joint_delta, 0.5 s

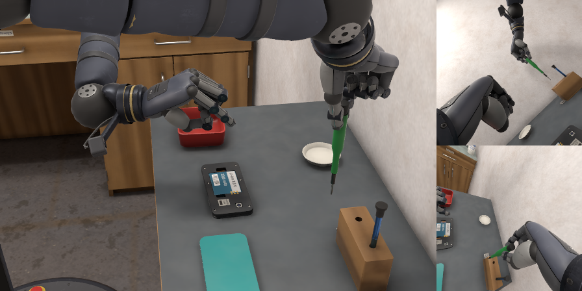R joints 77 47 -91 74 116 -46 -50, 623 -222 1110, 3 6 -100, 47 88 7, 2, tips 16 35 124, 16 59 126, 6 45 62, -10 43 56, -21 39 53. L joints 22 3 -87 77 -77 -81 96, 468 -90 1016, 87 5 -49, -49 14 -86, 0, tips 21 -44 81, 17 -48 124, 6 -44 74, -10 -40 66, -23 -38 60. Torso joints 920. Base. Camera 509 -868 1489, -6 83 -56, 100 7 -1

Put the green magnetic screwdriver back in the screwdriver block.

R562504390554341640843498t503522491i504477491m500500500r500499499l501500500 L500500500501500500499500t500500500i500500501m500500501r500500500l500500500 B500500500
